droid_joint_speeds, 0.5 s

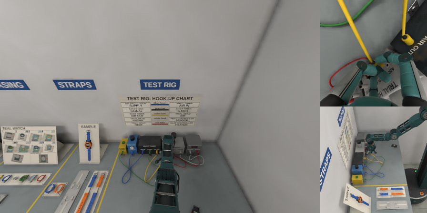R joints 6 41 45 -2 -102 -8, 615 -52 832, 41 2 -91, 91 3 41, 22, tips 0 30 106, 11 7 136, -13 8 137. Torso joints 725. Base. Head 0 33. Camera 119 0 1640, 84 0 -55, 0 -100 0

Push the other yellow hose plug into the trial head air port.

[-0.01, 0.11, -0.23, 0.00, 0.12, -0.01, 0.95, 0.000, 0.000, 0.000, 0.000, 0.000, 0.000, 0.000, 0.000, 0.000, 0.000, 0.000, 0.000, 0.000, 0.00, 0.00]
